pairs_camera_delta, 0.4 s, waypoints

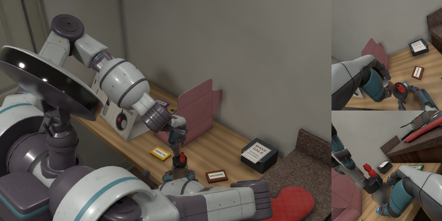R 60 263 1684, 11 -26 96, 99 4 -11, 59, tips 22 16 153, 29 96 155, 6 96 154. L 43 130 1605, 3 77 64, -42 59 -69, 23, tips 21 -36 153, 34 -80 154, 9 -80 154. Base. Camera 1299, -3 -80 -60

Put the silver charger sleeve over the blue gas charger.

R: position x=+0 y=+0 z=+0 rotation rx=+0.1 ry=+0.0 rz=+0.0 grip=-15 thumb thumb_x=+3 thumb_y=+35 thumb_z=-7 index index_x=-1 index_y=-22 index_z=-4 middle middle_x=+0 middle_y=-11 middle_z=-2 | L: position x=+0 y=+4 z=+3 rotation rx=+0.0 ry=+0.0 rz=-0.1 grip=-15 thumb thumb_x=+1 thumb_y=-13 thumb_z=-3 index index_x=-1 index_y=+7 index_z=-2 middle middle_x=+0 middle_y=+6 middle_z=-2 | base forward=+0 left=+0 turn_left=+0.0
